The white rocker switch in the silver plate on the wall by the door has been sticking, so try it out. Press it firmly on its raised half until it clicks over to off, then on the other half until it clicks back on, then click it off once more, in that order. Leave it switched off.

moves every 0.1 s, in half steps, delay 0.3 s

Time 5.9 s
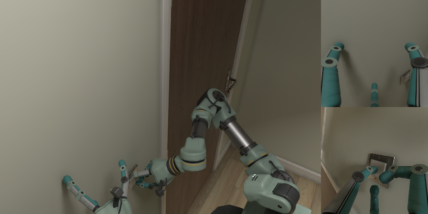C542 R483728404425566507453439564010t500500647i517509608m484509608e552690465 L460667361449507586581470551142t500582647i571459647m429459647e465702259

R490496508
R490496508
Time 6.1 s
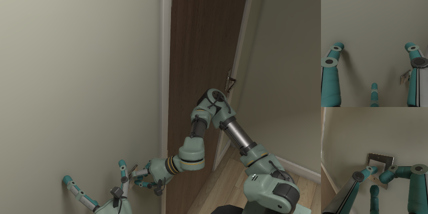C542 R482728404425566507453439564010t500500647i517509608m484509608e552691465 L460667361449507586581470551142t500582647i571459647m429459647e465702259

R490496508
R487498508
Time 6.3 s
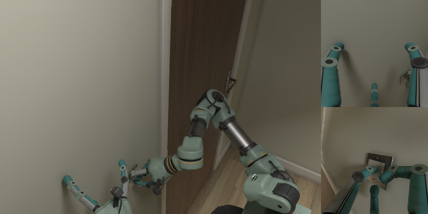C542 R481728405425566507453439564010t500500647i517509608m484509608e552692465 L460667361449507586581470551142t500582647i571459647m429459647e465702259

R485498512
R502498501t500501499
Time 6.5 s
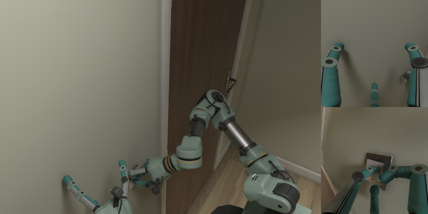C542 R480728406425566507453439564009t500500647i517509608m484509608e551692466 L460667361449507586581470551142t500582647i571459647m429459647e465702259

R502500501
Rt500503498
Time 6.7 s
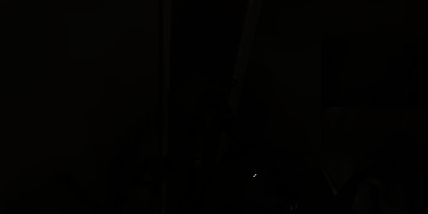C542 R480728406425566507453439564010t500499647i517509608m484509608e552693466 L461667361449507586581470551142t500582647i571459647m429459647e465702259

hold
Rt500503499
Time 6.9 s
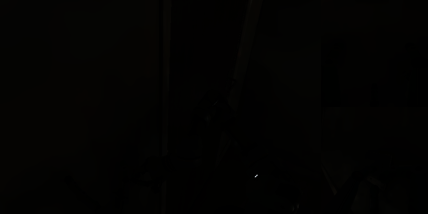C542 R480727406425566507453439564011t500498648i517509608m484509608e552693466 L461667361449507586581470551142t500582647i571459647m429459647e465702259

R502498501 L507496500
hold
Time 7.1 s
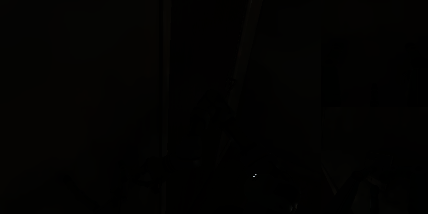C542 R480728406425566507453440564010t500499647i517509608m484509608e552693466 L460667361449507586581469551142t500582647i571459647m429459647e464702260

R507500497
R513502494
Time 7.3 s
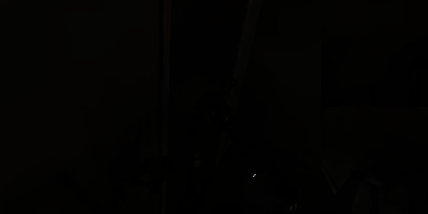C542 R480728406425566507453439564010t500499647i517509608m484509608e552693466 L460667361449507586581470551142t500582647i571459647m429459647e464702259

R520514491
R521526490
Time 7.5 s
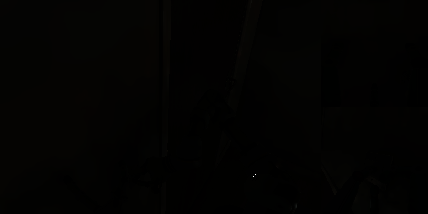C542 R480728406425566507453439564010t500500647i517509608m484509608e552693466 L460667361449507586581470551142t500582647i571459647m429459647e465702259

R517538492t500499501
R509546497
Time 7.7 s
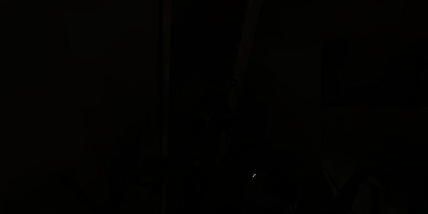C542 R480728405425566507453439564010t500501646i517509608m484509608e551692466 L460667361449507586581469551142t500582647i571459647m429459647e465702259

R499540502
R490530508t500499500
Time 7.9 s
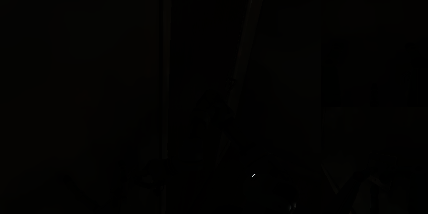C542 R482730405425566507453439564011t500502646i517509608m484509608e551693466 L460667361449507586581470551142t500582647i571459647m429459647e465702259

R484518513
R480506516
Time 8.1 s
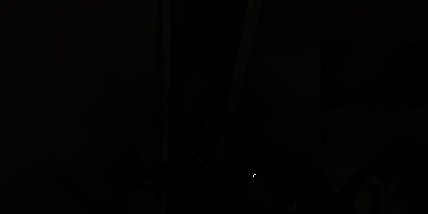C542 R482734404425566507453439564010t500501647i517509608m484509608e550694466 L460667361449507586581470551142t500582647i571459647m429459647e465702259

R485500512
hold
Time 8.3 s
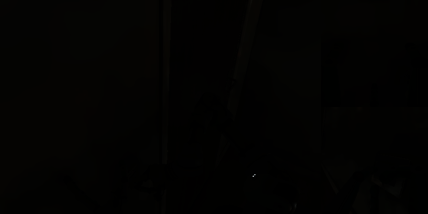C542 R481736405425566507453439564010t500500647i517509608m484509608e550696466 L460667361449507586581470551142t500582647i571459647m429459647e465702259

R504498501i500501500
R513496494
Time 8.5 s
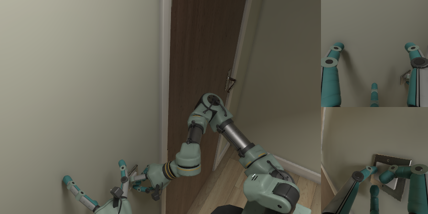C542 R479737406425566507453439564010t500500647i517509608m484509608e550697466 L460667361449507586581470551142t500582647i571459647m429459647e465702259

R521484490t500501500
R526470486
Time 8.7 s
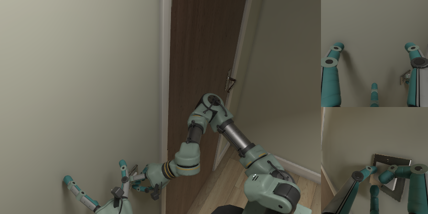C542 R479737406425566507453439564010t500499647i517509608m484509608e550698467 L460667361449507586581470551142t500582647i571459647m429459647e465702259

R522454488
R513448494
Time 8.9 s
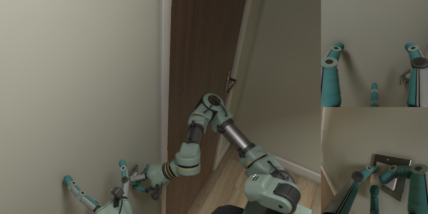C542 R480737406425566507453439564010t500499647i517509608m484509608e550698467 L460667361449507586581470551142t500582647i571459647m429459647e465702259

R502454501
R492466509
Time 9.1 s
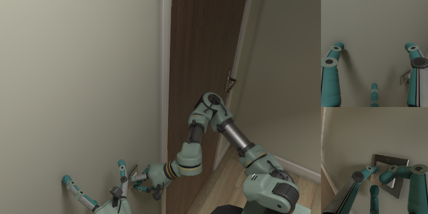C542 R481735405425566507453439564009t500500647i517510608m484509608e550696466 L460667362449507586581469551142t500582647i571459647m429459647e465702259

R484478513
R480488516
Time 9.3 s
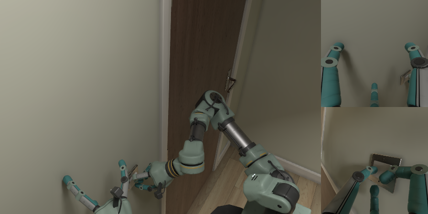C542 R482731404425566507453439564010t500500647i517510608m484509608e551693465 L460667361449507586581470551142t500582647i571459647m429459647e465702259

R484494513
hold
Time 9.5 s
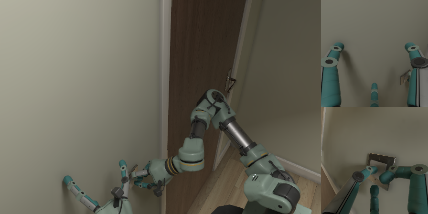C542 R481729405425566507453439564010t500500647i517510608m484509608e551692465 L460667361449507586581470551142t500582647i571459647m429459647e465702259

Rt500501499
hold
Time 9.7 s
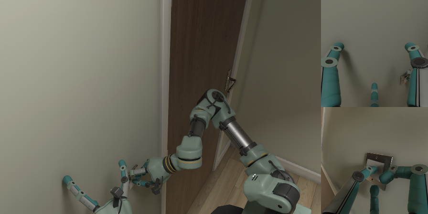C542 R480728406425566507453439564010t500500647i517510608m484509608e552692466 L460667361449507586581470551142t500582647i571459647m429459647e465702259

Rt500503498
hold
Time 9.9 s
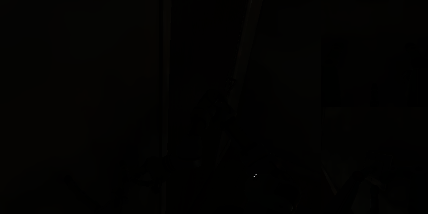C542 R480728406425566507453439564011t500498648i517510608m484509608e552692466 L461667361449507586581470551142t500582647i571459647m429459647e465702259

R495500504t500504498
R506500499
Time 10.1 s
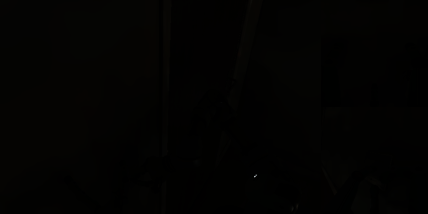C542 R480728406425566507453439564011t500498648i517510608m484509608e552692466 L460667361449507586581470551142t500582647i571459647m429459647e465702259

R519498493498500499500t500505498
R547490483498500496500
R577480474495500492500t500504498
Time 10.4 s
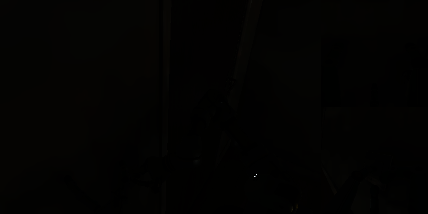C542 R480728406425566507453440564011t500498647i517510608m484509608e552692466 L460667361449507586581470551142t500582647i571459647m429459647e464702260

R607468467493500488500t500499500e523466498
R623458468491500485500t500498501
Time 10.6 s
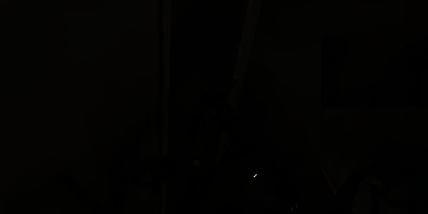C542 R480728406425566507453440564010t500499647i517510608m484509608e552692466 L460667361449507586581470551142t500582647i571459647m429459647e464702260

R620456473491500485500
R603458481491500485500
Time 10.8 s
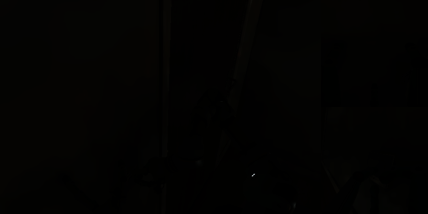C542 R483727404426567506452441565011t500502645i517510608m484509608e553690466 L459667362449507586581469551142t500582647i571459647m429459647e464702259

R574468489
hold
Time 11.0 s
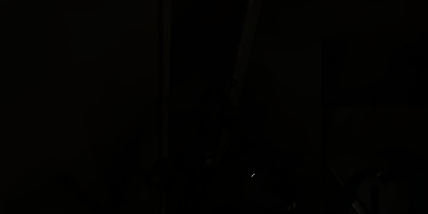C542 R492725401428570505450444566010t500501646i517510608m484509608e555687465 L460667361449507586581469551142t500582647i571459647m429459647e465702259

hold
hold
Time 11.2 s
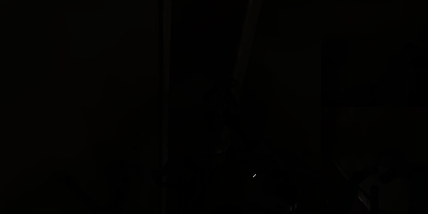C542 R501721400431572503448447567010t500501646i517510608m484509608e558684465 L460667361449507586581470551142t500582647i571459647m429459647e465702259

hold
hold
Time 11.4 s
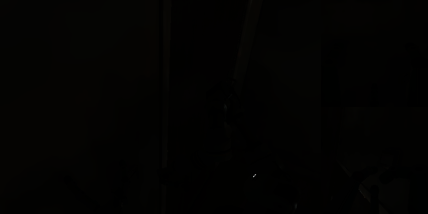C542 R505719399433574502447450568010t500501646i517510608m484509608e560682466 L460667361449507586581470551142t500582647i571459647m429459647e465702259

Rt500497501i500500502m499500502
Rt500481506i506503517m494503517
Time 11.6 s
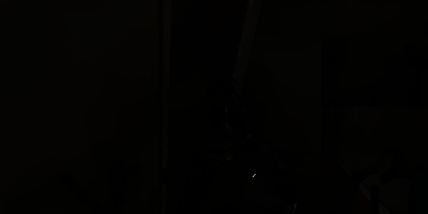C542 R506719399433574502446450568010t500501646i517510608m484509608e560682466 L460667361449507586581470551142t500582647i571459647m429459647e465702259

Rt500457509i524514536m476514536
Rt500437504i545526536m455526536
Rt500437494i547527520m452528520
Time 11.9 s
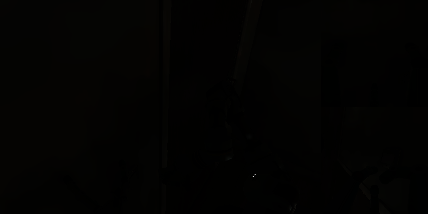C542 R506719399433574502446450568010t500500647i517510608m484509608e560682466 L460667361449507586581470551142t500582647i571459647m429459647e465702259

Rt500458491
Ri515509498m485509498
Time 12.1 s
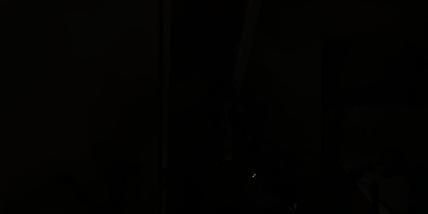C542 R506719399433574502446450568031t500482653i523513626m477513626e560682466 L460667361449507586581470551142t500582647i571459647m429459647e465702259

hold
Ri502501500
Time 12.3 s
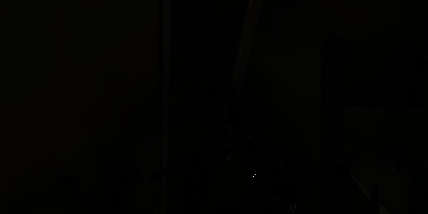C542 R506719399433574502446450568112t500438653i556532648m444532648e560682466 L460667361449507586581470551142t500582647i571459647m429459647e465702259

hold
hold
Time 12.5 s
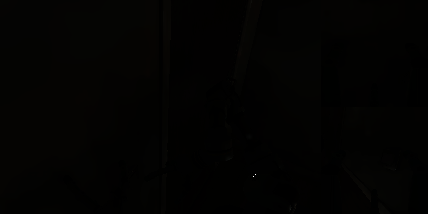C542 R506719399433575502446450568142t500420647i569540647m431540647e560682466 L460667361449507586581470551142t500582647i571459647m429459647e465702259

hold
hold
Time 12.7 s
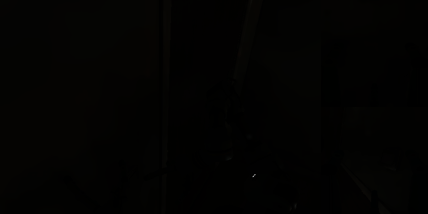C542 R506719399433575502446450568142t500418647i571541646m429541646e560682466 L460667361449507586581470551142t500582647i571459647m429459647e465702259

hold
hold
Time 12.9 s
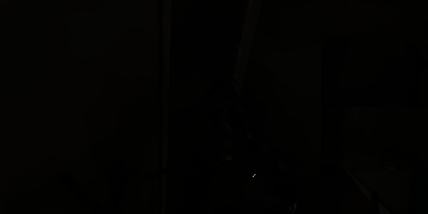C542 R506719399433575502446450568142t500418646i571541647m429541646e560682466 L460667361449507586581470551142t500582647i571459647m429459647e465702259

hold
hold
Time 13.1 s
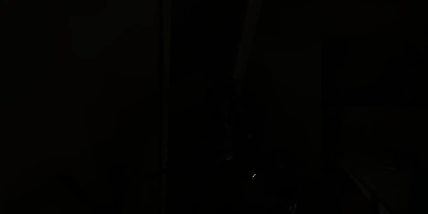C542 R506719399433575502446450568142t500418646i571541647m429541646e560682466 L460667361449507586581470551142t500582647i571459647m429459647e465702259

hold
hold
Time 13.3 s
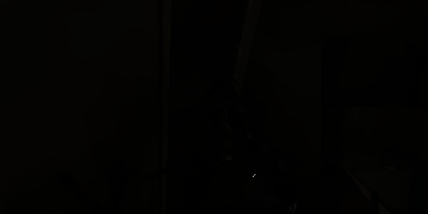C542 R506719399433575502446450568142t500418646i571541647m429541646e560682466 L460667361449507586581470551142t500582647i571459647m429459647e465702259

hold
hold
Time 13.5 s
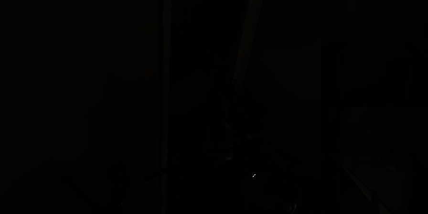C542 R506719399433574502446450568142t500418646i571541647m429541646e560682466 L460667361449507586581470551142t500582647i571459647m429459647e465702259

done
